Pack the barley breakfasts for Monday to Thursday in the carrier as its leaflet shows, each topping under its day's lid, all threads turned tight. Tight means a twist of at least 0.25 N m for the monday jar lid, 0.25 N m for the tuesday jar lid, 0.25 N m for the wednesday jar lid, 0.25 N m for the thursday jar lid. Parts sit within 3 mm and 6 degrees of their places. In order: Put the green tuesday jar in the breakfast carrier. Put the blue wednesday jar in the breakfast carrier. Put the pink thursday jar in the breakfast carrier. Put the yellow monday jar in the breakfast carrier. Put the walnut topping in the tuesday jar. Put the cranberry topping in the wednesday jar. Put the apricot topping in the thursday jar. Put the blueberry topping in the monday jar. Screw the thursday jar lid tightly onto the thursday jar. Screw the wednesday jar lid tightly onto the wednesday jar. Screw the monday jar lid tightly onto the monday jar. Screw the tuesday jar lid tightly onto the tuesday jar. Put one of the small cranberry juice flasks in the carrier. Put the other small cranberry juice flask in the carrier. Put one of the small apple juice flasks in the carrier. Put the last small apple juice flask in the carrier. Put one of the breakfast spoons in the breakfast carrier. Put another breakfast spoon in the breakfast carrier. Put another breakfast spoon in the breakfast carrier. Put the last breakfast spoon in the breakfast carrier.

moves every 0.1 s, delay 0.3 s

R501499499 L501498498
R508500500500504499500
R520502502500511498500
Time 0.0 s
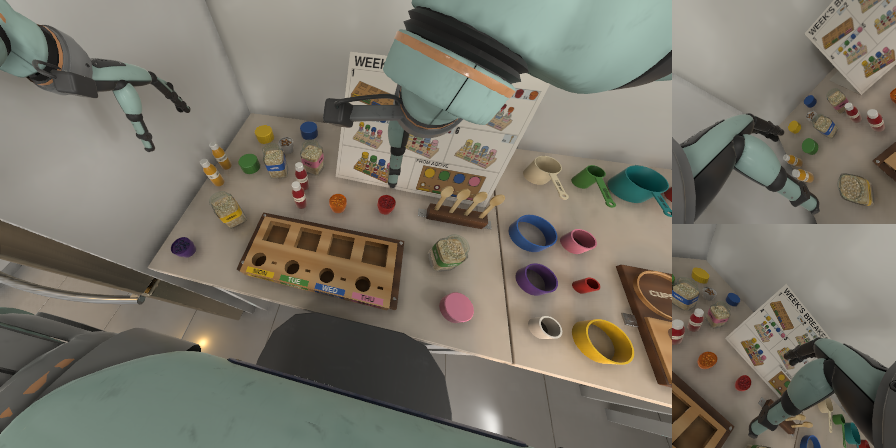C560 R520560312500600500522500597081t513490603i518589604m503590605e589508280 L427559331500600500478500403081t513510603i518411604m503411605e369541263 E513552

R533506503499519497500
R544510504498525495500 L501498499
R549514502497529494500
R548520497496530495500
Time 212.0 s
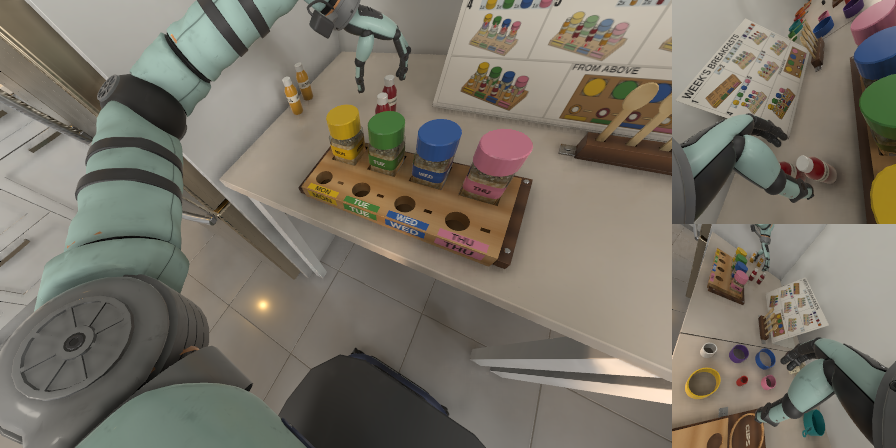C556 R650514232500600500472500596064t512501605i518578605m504578605e614514174 L510557361500600500403500476064t513499605i518422606m503423606e425532322 E533540

hold
L500505499t500495500i500505500m500504500
L500512500t500491500i500509500e500503500
L499519500t500496500i500504500m500505500
L499522499t500497500i500504500m500505500
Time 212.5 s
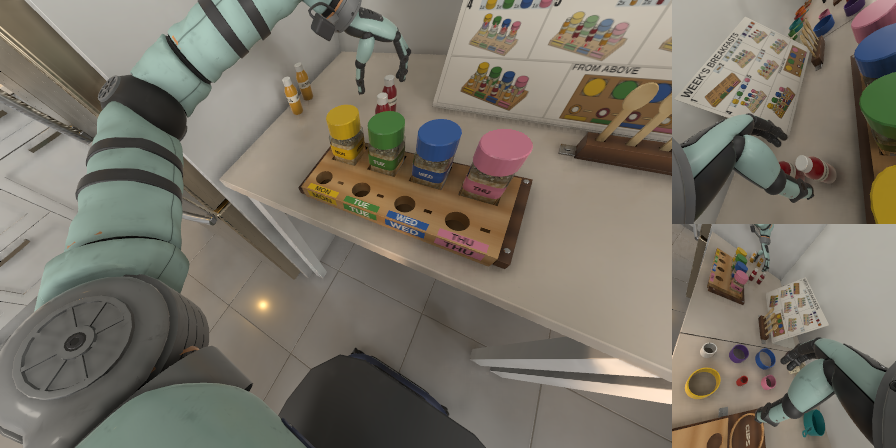C556 R650514232500600500472500596064t512501605i518578605m504578605e614514174 L510558361500600500403500476064t513499605i518422606m503423606e425532322 E533540

L499522499t499500500i500499500m500502500
L499519500t500496500i500503500
L499513499t500499500i500502500m500502500
L499508499t500498500
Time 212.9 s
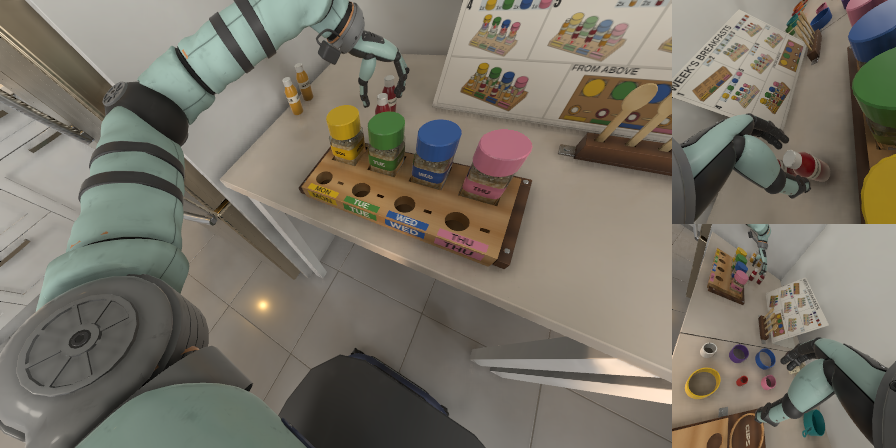C556 R650514232500600500472500596064t512501605i518578605m504578605e614514174 L510566361500600500403500476052t513493605i518429606m503428606e424534322 E533540

L499503499t500492499i499505499m500505499
Lt500499500i500501500m500501500
Li500499500
Lm500499500
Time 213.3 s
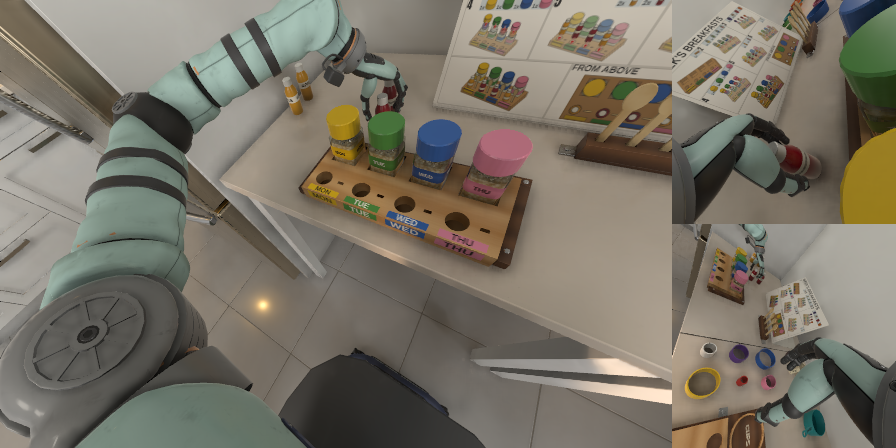C556 R650514232500600500472500596064t512501605i518578605m504578605e614514174 L510573361500600500403500476048t513491605i518431606m503430606e423537322 E533540

Lt500497500i500503500m500503500
Lt500491500i500510500m500509500
Lt500488500i500512500m500512500
Lt500488500i500512500m500513500
Li500511500m500512500
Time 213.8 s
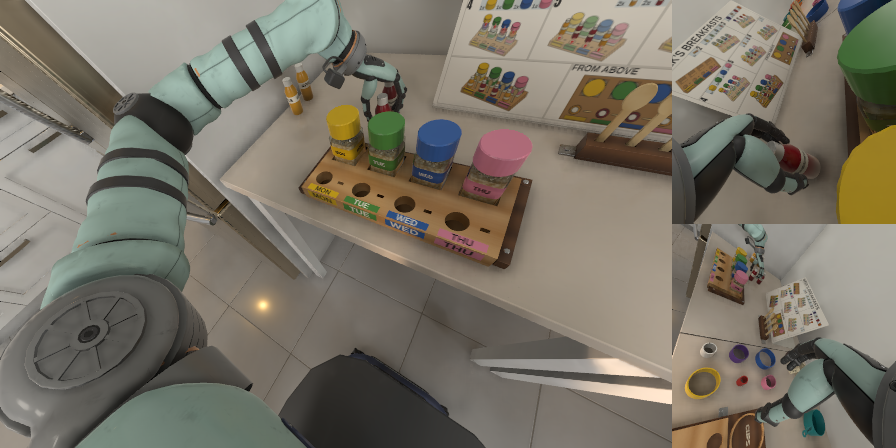C556 R650514232500600500472500596064t512501605i518578605m504578605e614514174 L510573361500600500403500476042t513488605i518434605m504433606e423537322 E533540

Lt501493498i500505498m500500499
Lt501484495i499508496m500501497
Li499507497
L499496499t501483495i499511497m500504498
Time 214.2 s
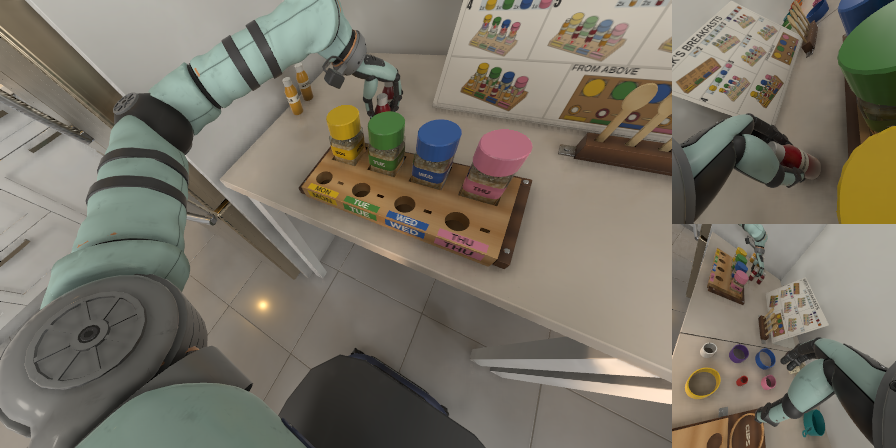C556 R650514232500600500472500596064t512501605i518578605m504578605e614514174 L510573361500600500403500476026t513483606i518443607m503445607e423537322 E533540

L499484499500502500500t502485496i499513497m500506499
L499470498500504500500
L500455493500509500500
L500445487500513500500t501484496
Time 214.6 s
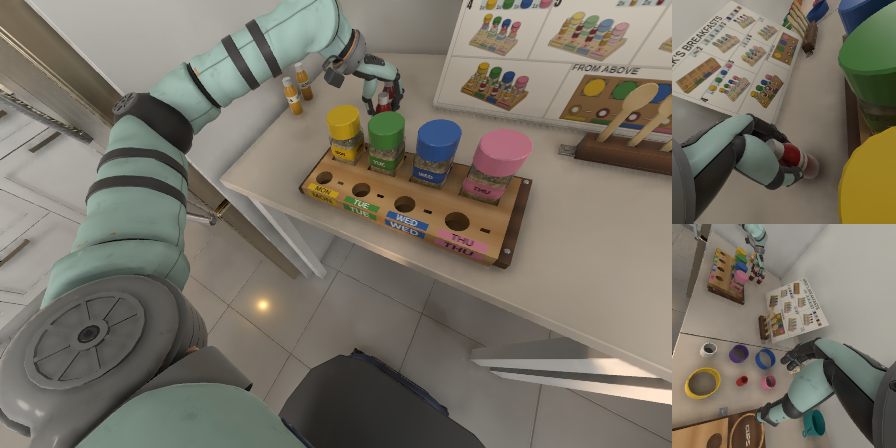C556 R650514232500600500472500596064t512501605i518578605m504578605e614514174 L510572361500600500403500476025t512480604i518441605m503442605e423537322 E533540

L500445478500514500500t501482495i500514496
L500450468500515500500t501480495i500516496m501506498
L501457458500515500500t502479494
L502466450500515500500
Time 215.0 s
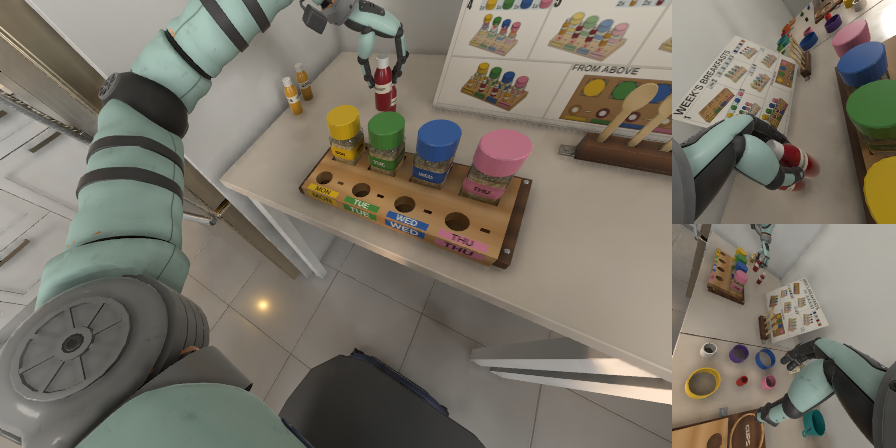C556 R650514232500600500472500596064t512501605i518578605m504578605e614514174 L510552357500600500400500491025t513480604i517442605m503444605e426531322 E533540

L502476445499515500500i499516495
L502486443499515500500e499492498
L501502443499515500500e496497498
L501517446499515500500
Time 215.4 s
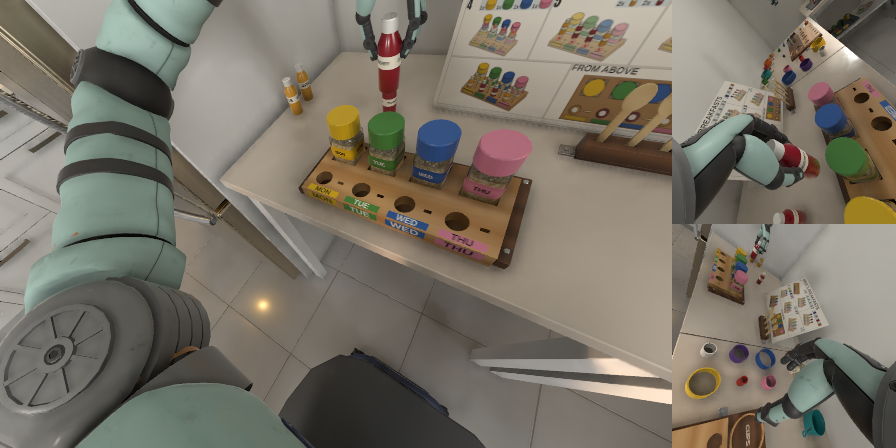C556 R650514232500600500472500596064t512501605i518578605m504578605e614514174 L511536338500600501401500514025t512480604i518442606m504444605e427524321 E533540

L501532455499515500500
L501542464499515500500
L500543475499514500500
L499538486499511500500
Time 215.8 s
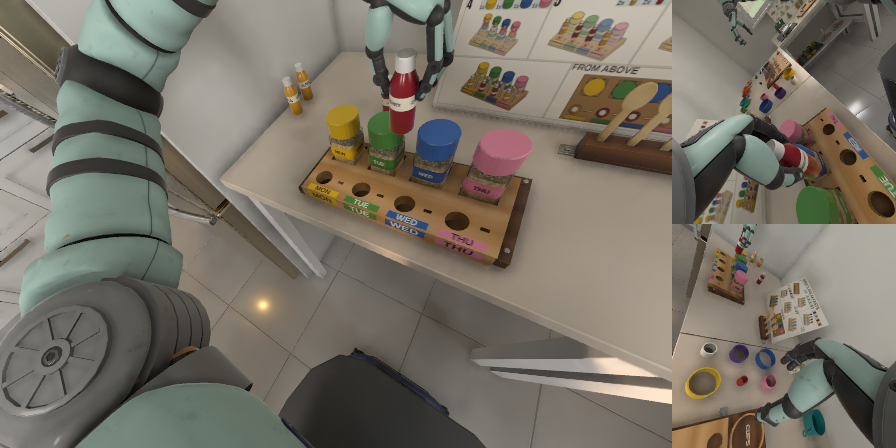C556 R650514232500600500472500596064t512501605i518578605m504578605e614514174 L512540314500600501407500536025t512480604i518443606m504444605e424522320 E533540

L499528493499507500500
L499518496499505500500
L499510498
L499505499500502500500
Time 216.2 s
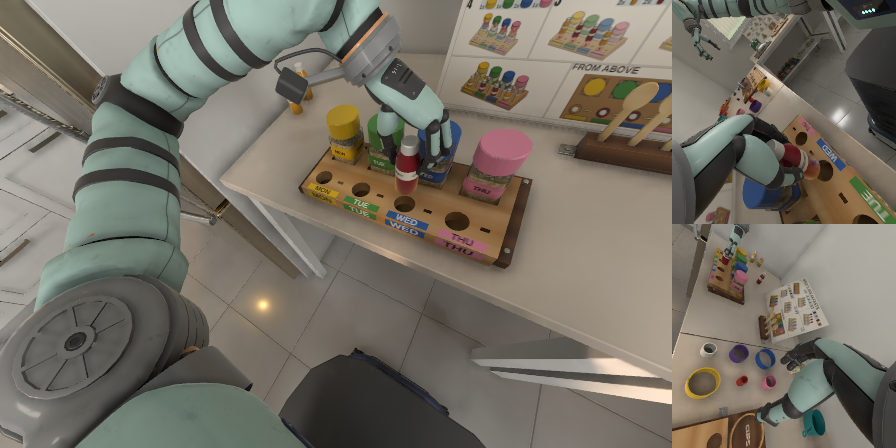C556 R650514232500600500472500596064t512501605i518578605m504578605e614514174 L513558305500600501415500553025t512480604i518443606m504444605e424531322 E533540

hold
L499500500
hold
hold
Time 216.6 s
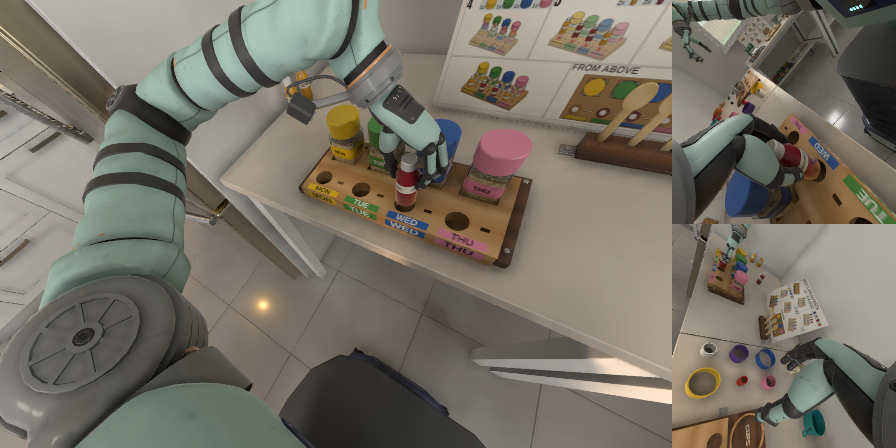C556 R650514232500600500472500596064t512501605i518578605m504578605e614514174 L513562304500600500417500556025t512480604i518443606m504444605e424535323 E533540

hold
L498500500498500499500t504478494
L498501501497500499500
L498502500
L498502499
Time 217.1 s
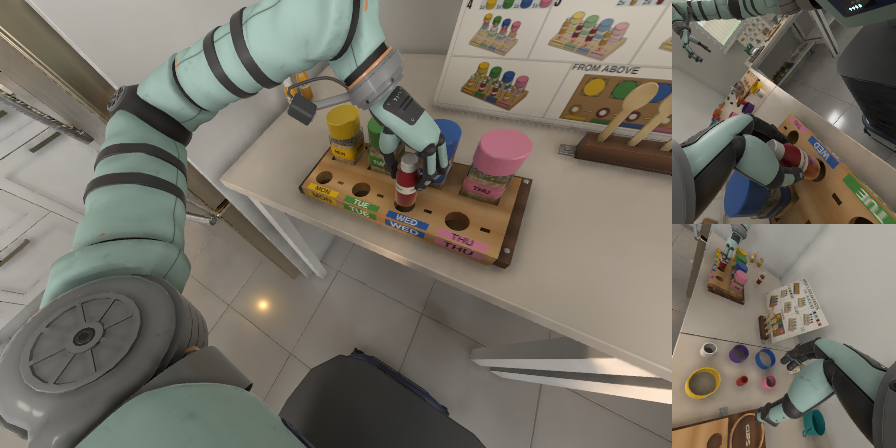C556 R650514232500600500472500596064t512501605i518578605m504578605e614514174 L513563304500600500417500556025t512480604i518443606m504444605e424535323 E533540

L499503499
L499505499
L499507500
L499509500
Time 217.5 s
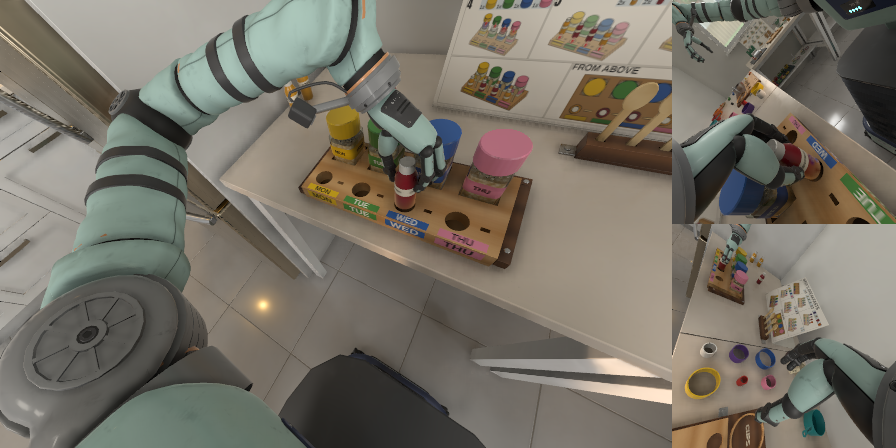C556 R650514232500600500472500596064t512501605i518578605m504578605e614514174 L513564305501600498417502556025t514480605i518443606m504444605e423536322 E533540

L499509499
L498508500
L498507500
L499504499
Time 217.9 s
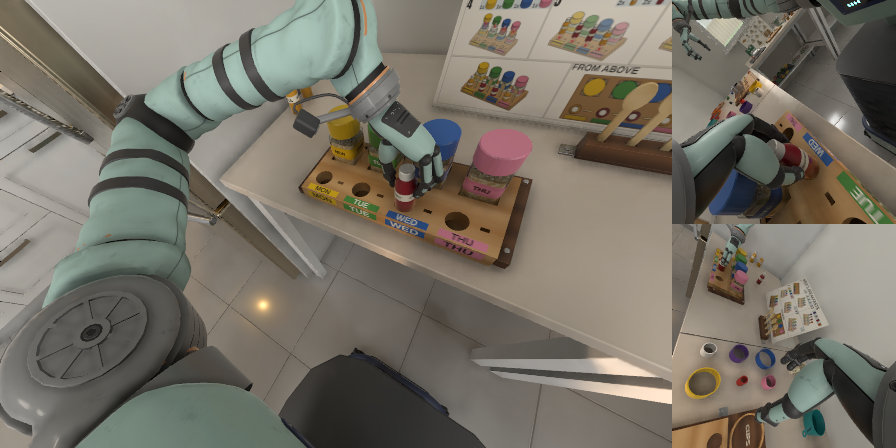C556 R650514232500600500472500596064t512501605i518578605m504578605e614514174 L513568305501600497417502556024t514480605i518443606m504444605e423538322 E533540

hold
hold
Lt501484496i499512497m500504499
L499499500t500494499i500504499m500501500
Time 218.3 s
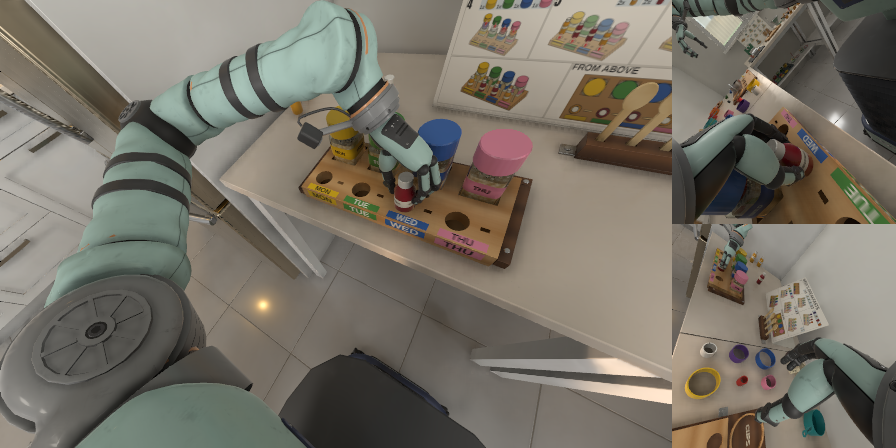C556 R650514232500600500472500596064t512501605i518578605m504578605e614514174 L513571305501600498417502556024t514480605i518443606m504444605e423540322 E533540

Lt500501500i500499500m500499500
Lt500501500i500499500m500499500
Lt500502500i500498500m500498500
Lt500502500i500498500m500498500
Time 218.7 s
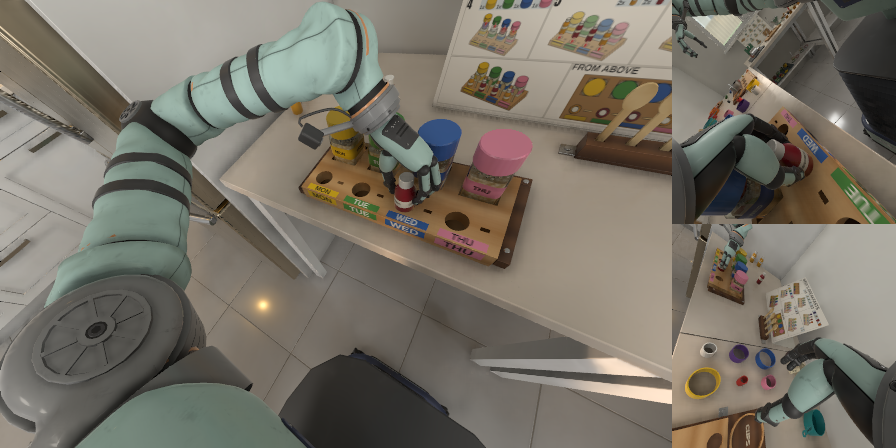C556 R650514232500600500472500596064t512501605i518578605m504578605e614514174 L513571305501600498417502556026t513481605i518442606m503443606e423540322 E533540

Lt500505500i500494500m500494500
Lt500505499i500494499m500493499
hold
Lt500501500m500497500
L499497499i499500500
L499486499
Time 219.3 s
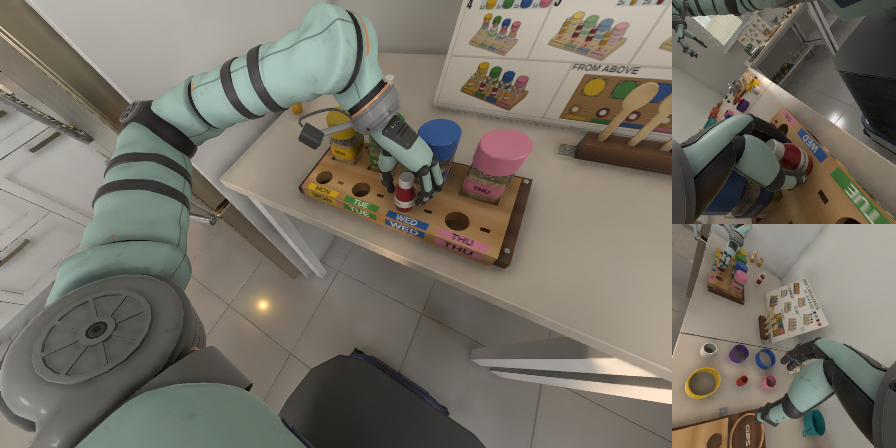C556 R650514232500600500472500596064t512501605i518578605m504578605e614514174 L513571305501600498417502556037t513486605i518436606m503437606e423540322 E533540

L498472500500499500500
L499459503500495500500
L499451508500489500500
L499458523500483500500
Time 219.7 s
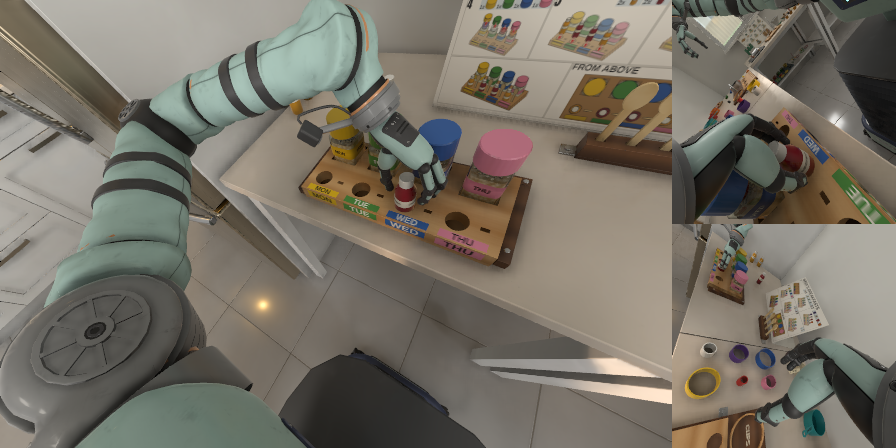C556 R650514232500600500472500596064t512501605i518578605m504578605e614514174 L513569305501600498417502556041t513487605i518434605m503434605e423539322 E533540

L500471539500478500500
L500485549500476500500
L500495553501475500500
L500502554502475500500
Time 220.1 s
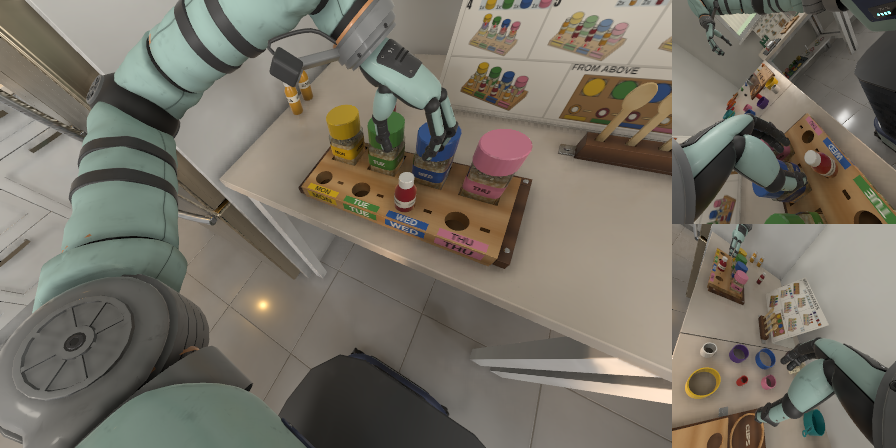C556 R650514232500600500472500596064t512501605i518578605m504578605e614514174 L513553308501600498411502546040t513487605i517434605m503434605e423529321 E533540

L501505554502475500500e506500502
L501508553501475500500e509500503
L500509553501475500500
L501510554502475501500
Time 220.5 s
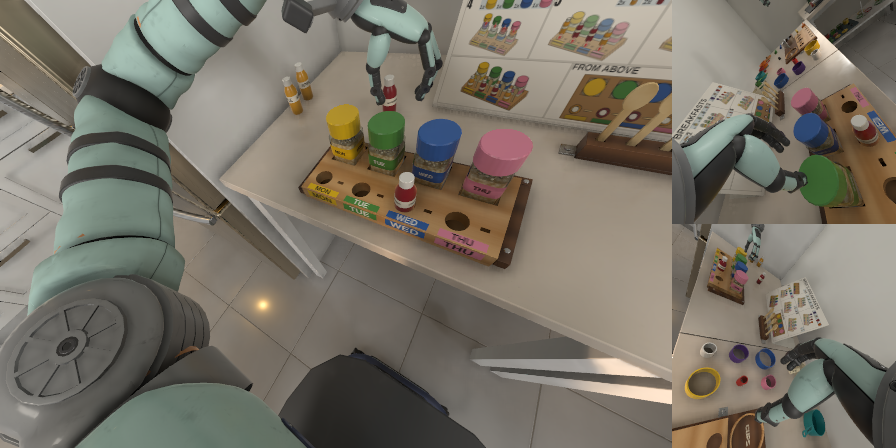C556 R650514232500600500472500596064t512501605i518578605m504578605e614514174 L513547330501600498401501511040t513487605i517434605m503434605e423527321 E533540

L501510553502476501500
L500510546502479500500
L500509538502482500500
L500508526502487500500
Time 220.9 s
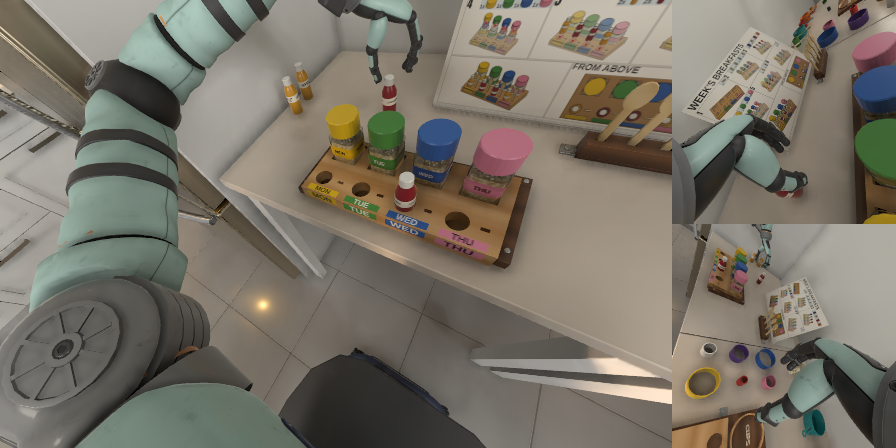C556 R650514232500600500472500596064t512501605i518578605m504578605e614514174 L514551357501600498405500469040t513487605i517434605m503434605e427528322 E533540

L500508515501491501500
L499506507501495500500
L499503502501498500500
L499501500501499500500
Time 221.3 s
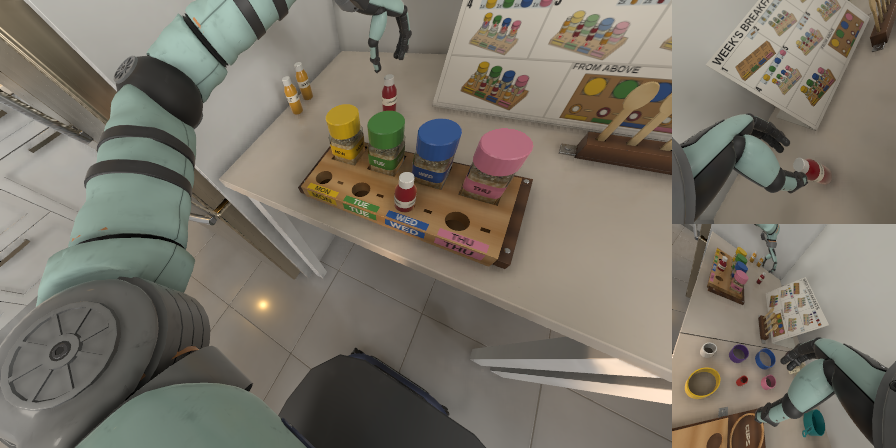C556 R650514232500600500472500596064t512501605i518578605m504578605e614514174 L515555374501600499417500445040t513487605i517434605m503434605e434529324 E533540

hold
hold
L499505499t500502500i500497500m500497500
L500512499t500503500
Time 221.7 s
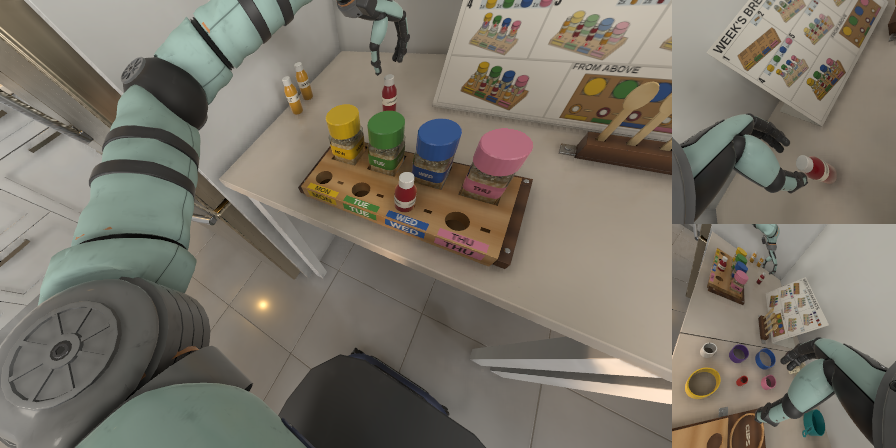C556 R650514232500600500472500596064t512501605i518578605m504578605e614514174 L515558376500600500420500440040t513487605i517434605m503434605e435530324 E533540

L499519500
L499523500
L499522499
L499519499
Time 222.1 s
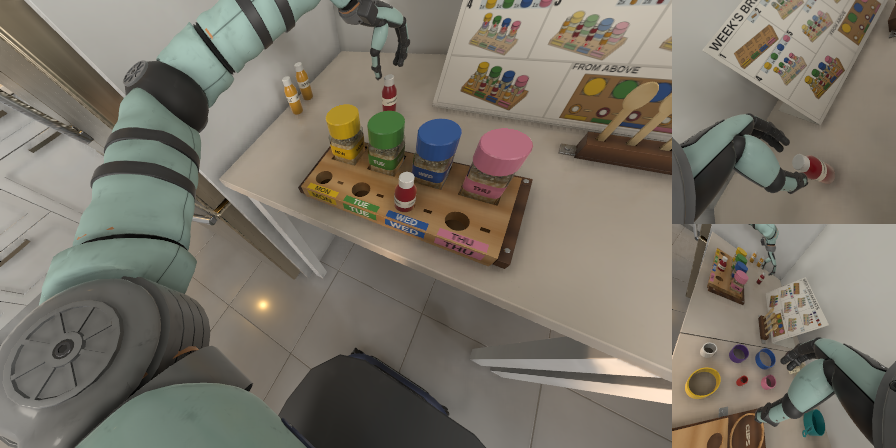C556 R650514232500600500472500596064t512501605i518578605m504578605e614514174 L515561376500600500420500440044t513488605i517432605m503432605e434531324 E533540

L499514499
L499508499
L499503499
hold
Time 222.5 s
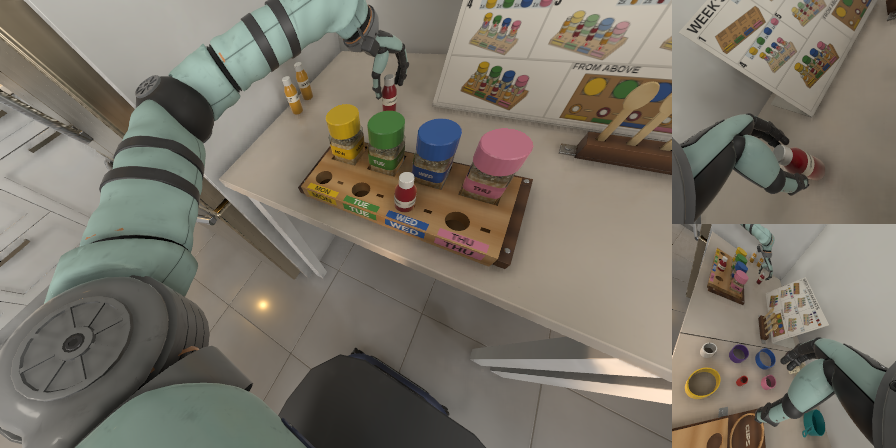C556 R650514232500600500472500596064t512501605i518578605m504578605e614514174 L515571376500600500420500440046t513490605i517432605m503431605e433535325 E533540

hold
hold
Lt500494500i500506500m500506500
Lt500488500i500511500m500511500
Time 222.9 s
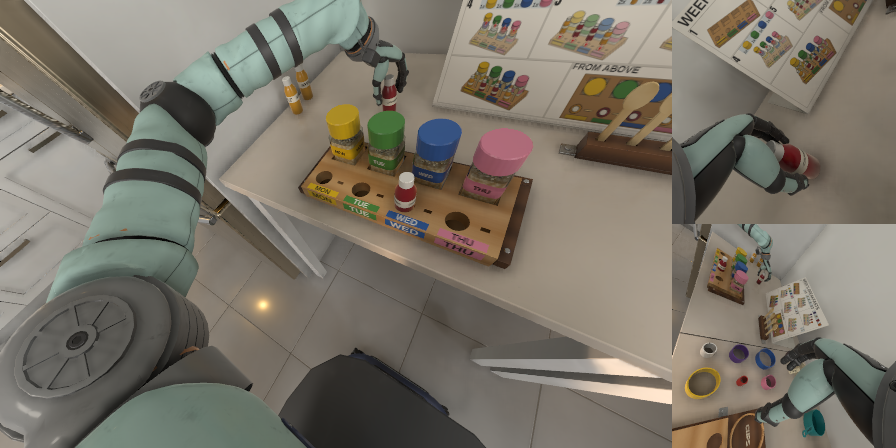C556 R650514232500600500472500596064t512501605i518578605m504578605e614514174 L515573376500600500420500440046t513490605i517432605m503431605e433537325 E533540

Lt500488500i500512500m500512500
Lt500488500i500512500m500513500
Lt500498500i500503500m500504500
Lt500492497i500505498m500500498
Lt501483495i500509497m500501498
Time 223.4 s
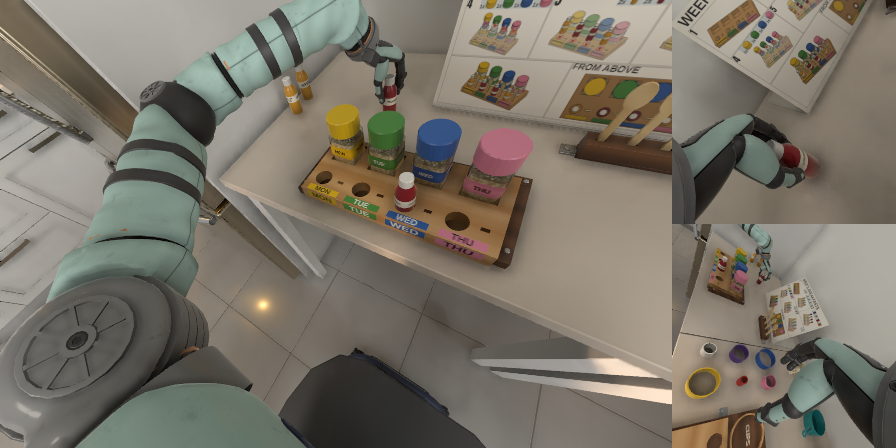C556 R650514232500600500472500596064t512501605i518578605m504578605e614514174 L515573376500600500420500440027t513481605i517441606m503442606e433537325 E533540

Lt502478493i500512496m500504497
L498491498500501500500t502480494
L498477497500503500500t502480494i499515496m501507498
L495464489500506500500e499484498
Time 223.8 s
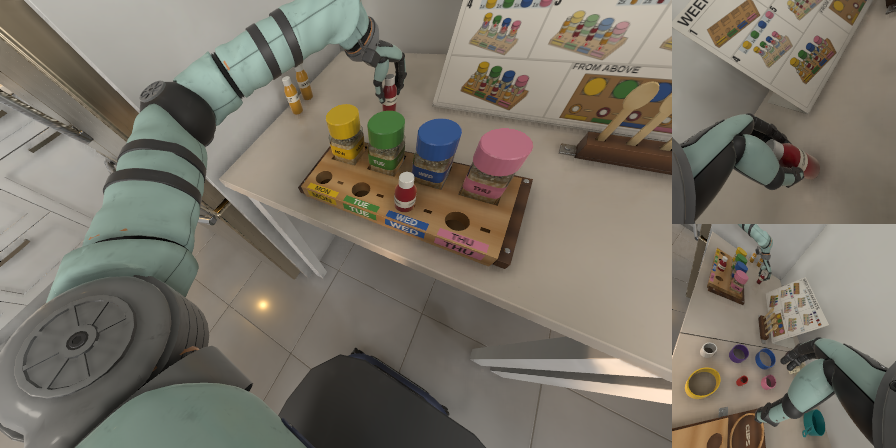C556 R650514232500600500472500596064t512501605i518578605m504578605e614514174 L515573376500600500420500440025t512480604i518441605m503442605e433537325 E533540

L490454477500510500500
L486451468500513500500
L483453463500514500500
L482458459499514500500
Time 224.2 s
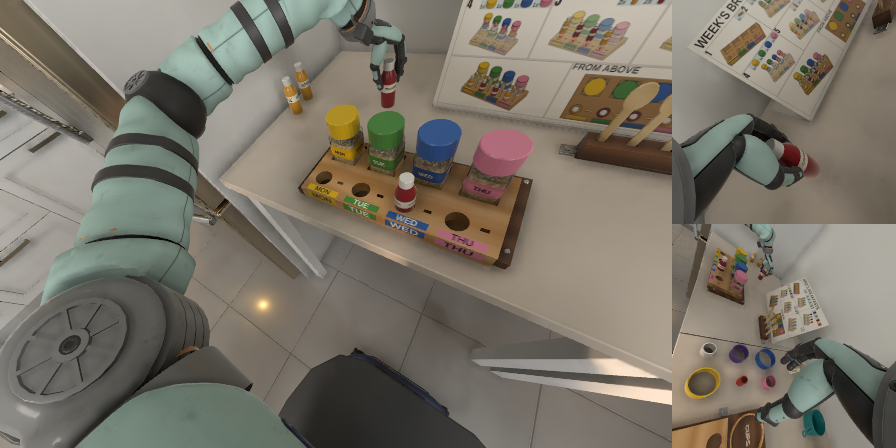C556 R650514232500600500472500596064t512501605i518578605m504578605e614514174 L514562373500600500416500446025t512480604i518442605m504443605e432533324 E533540

L483464454499514500500
L483471450499514500500t503480494
L482479446499514501500
L482489443499514501500
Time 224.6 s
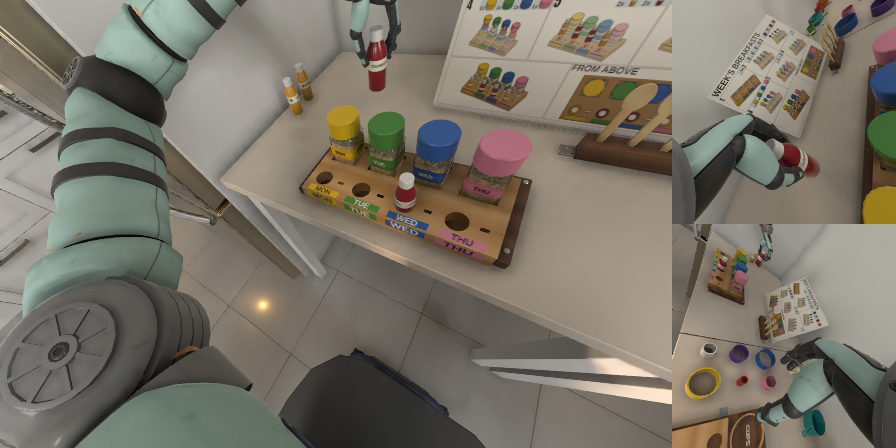C556 R650514232500600500472500596064t512501605i518578605m504578605e614514174 L507544356501600501406501465025t512480604i518442606m504443605e423525320 E533540

L484500443498514500500
L486516449498515500500
L488533458498515500500
L491542471498513500500
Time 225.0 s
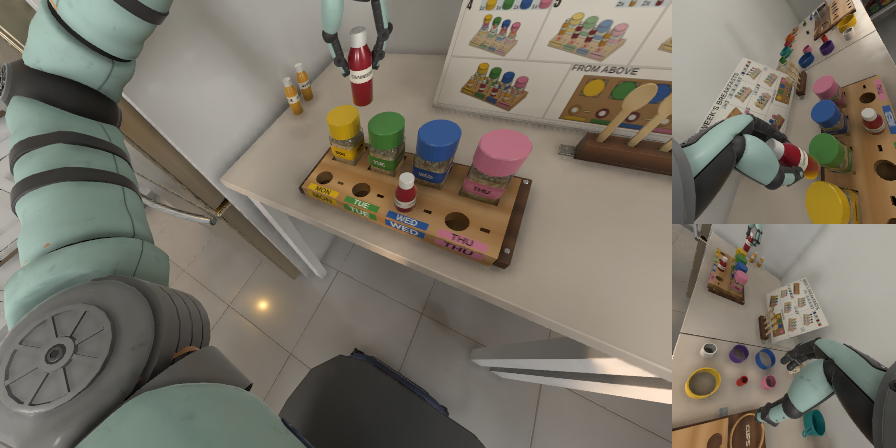C556 R650514232500600500472500596064t512501605i518578605m504578605e614514174 L500537332500600501401501485025t513480604i518442606m504443605e412521315 E533540

L495541484499511500500e491506495
L498533493499508501500
L499523497499506501500
L499514498500504500500
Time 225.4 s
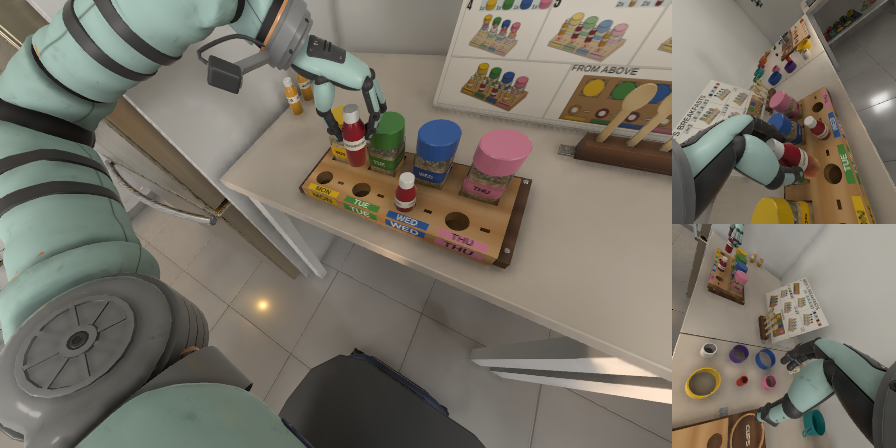C556 R650514232500600500472500596064t512501605i518578605m504578605e614514174 L496552316500600500400500505025t513480604i518442606m504443605e402523309 E533540

L498507499t503482495i499513496m500505498
L498503499500501500500t503486496i499511497m500504499
L499501499
hold
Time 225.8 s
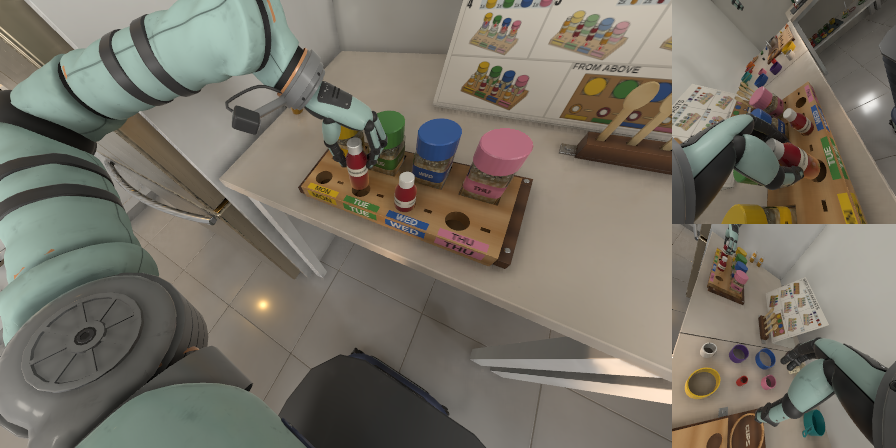C556 R650514232500600500472500596064t512501605i518578605m504578605e614514174 L495562315500600500401500513025t513480604i518442606m504443605e401524308 E533540

Lt501485496m500503499
hold
hold
L499500500500500498500
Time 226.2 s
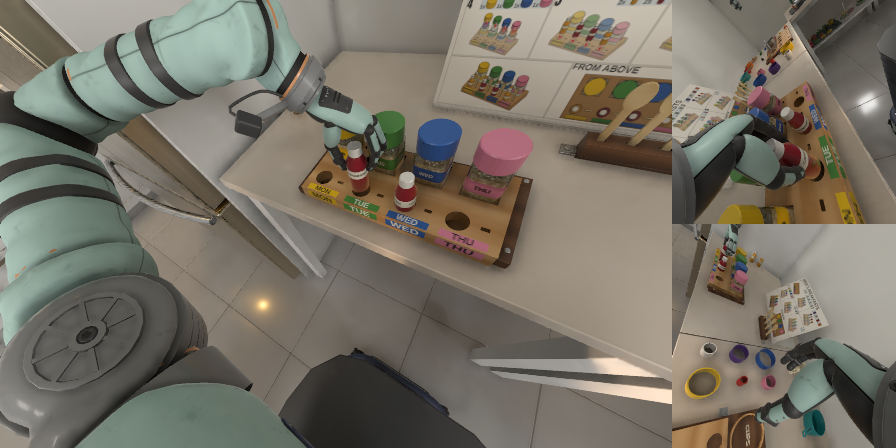C556 R650514232500600500472500596064t512501605i518578605m504578605e614514174 L495563315500600500401500514025t514480604i518442605m503444605e401525308 E533540

L499502501499500497500
L499502501
L499502500
L499503500
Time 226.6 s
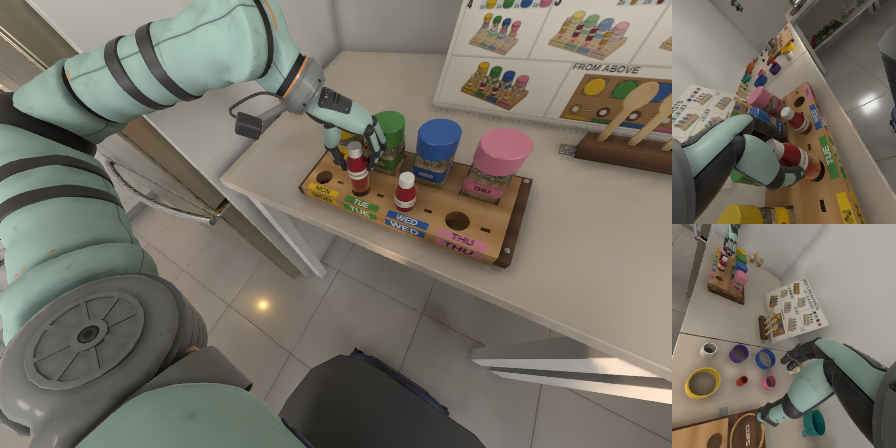C556 R650514232500600500472500596064t512501605i518578605m504578605e614514174 L495563315501600499401502514025t514480604i518442605m503443605e400525308 E533540

L499505499
L499507499
L499509499
L499509500t500485497
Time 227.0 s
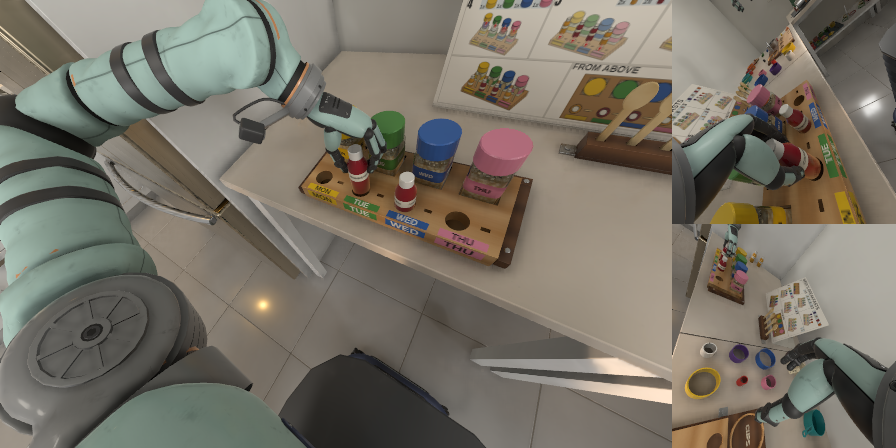C556 R650514232500600500472500596064t512501605i518578605m504578605e614514174 L495565316502600499401502514025t514480604i518442605m503443605e400525308 E533540

L499508500
L499507499
L499504499
L499501499
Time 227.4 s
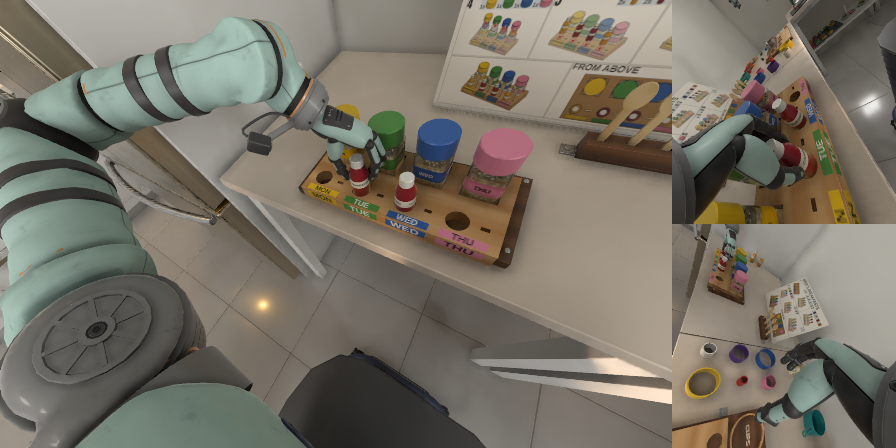C556 R650514232500600500472500596064t512501605i518578605m504578605e614514174 L495569316502600499401502514025t514480604i518442605m503443605e400526308 E533540

hold
hold
Lt501489497i500508498m500503499
Lt500496500i500503500m500501500
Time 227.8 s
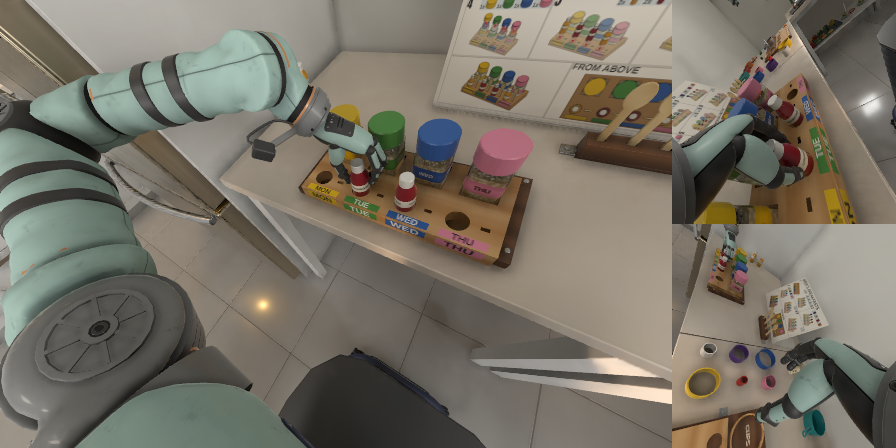C556 R650514232500600500472500596064t512501605i518578605m504578605e614514174 L495571315502600499401502514025t513480605i518442605m503443605e400527308 E533540

Lt500501500i500499500m500499500
Lt500501500i500499500
Lt500502500i500498500m500498500
Lt500502500i500498500m500497500
Lt500505500i500495500m500494500
Lt500505500m500494500
hold
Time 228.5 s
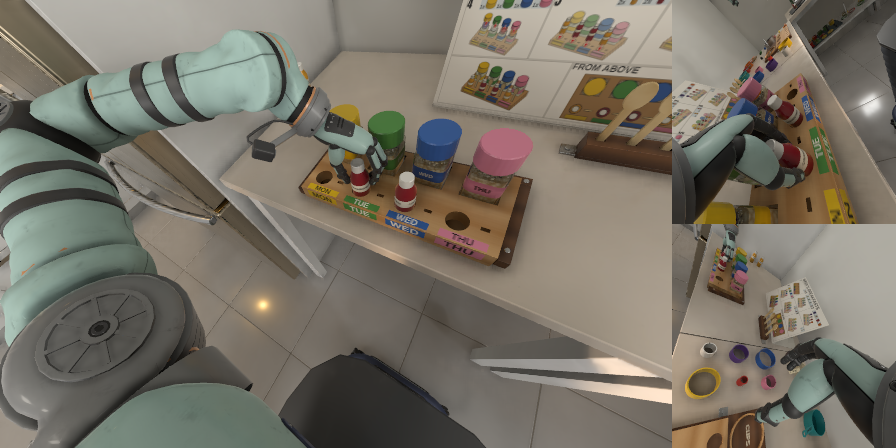C556 R650514232500600500472500596064t512501605i518578605m504578605e614514174 L495572315502600499401502514030t513483605i518439606m503441605e400527308 E533540

hold
hold
hold
L499496500
L499484500t500499500
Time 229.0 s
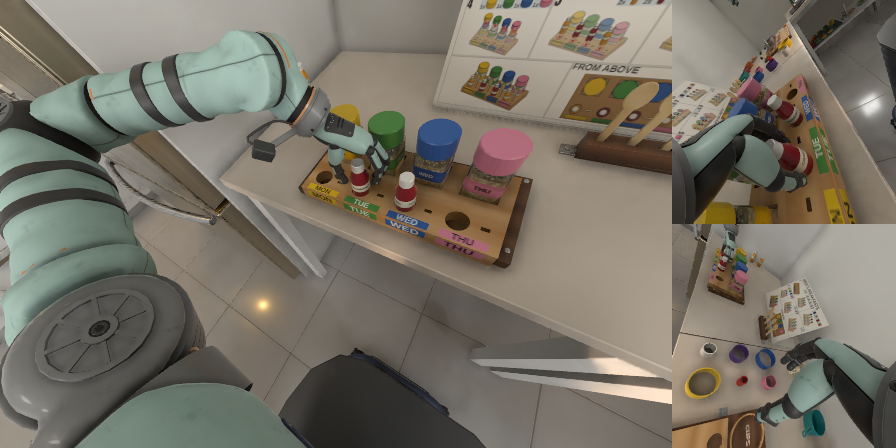C556 R650514232500600500472500596064t512501605i518578605m504578605e614514174 L495572315502600499401502514040t512487605i518435606m503435605e400527308 E533540

L499470500501499500500
L498457506501493500500
L497450516502487500500
L495460532503481500500
L492474548504477500500
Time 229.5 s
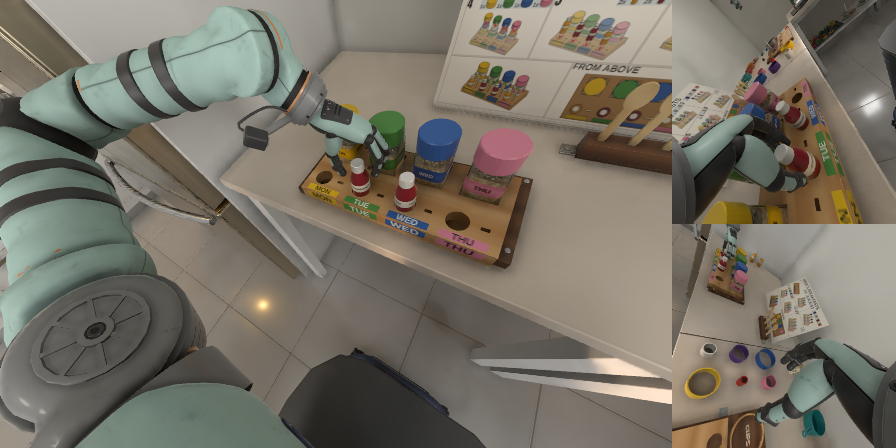C556 R650514232500600500472500596064t512501605i518578605m504578605e614514174 L495565316502600499401502513040t513487605i518435606m503435605e400525308 E533540

L491485556504475501500
L491492559504474501500
L491495559505474502500
L491496559505474502500e519501513
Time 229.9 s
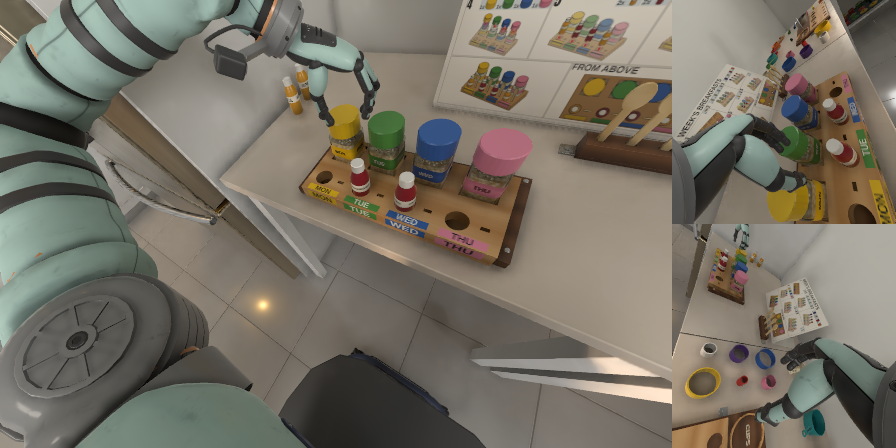C556 R650514232500600500472500596064t512501605i518578605m504578605e614514174 L493548330502600504401502486039t513487605i518435606m503435605e401522308 E533540

L491497559505474502500e521502514
L490498559505474503500e525502515
L487501559504474504500
L484503558504474504500
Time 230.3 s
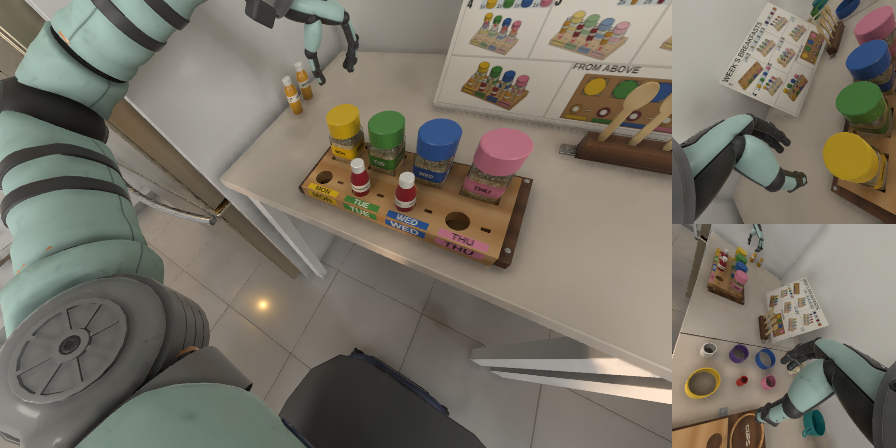C556 R650514232500600500472500596064t512501605i518578605m504578605e614514174 L490545356497600508414501449039t513487605i518435606m503435605e407523312 E533540

L480506556504474504500
L476510555504474504500
L471513551503475505500
L468516546503475505500
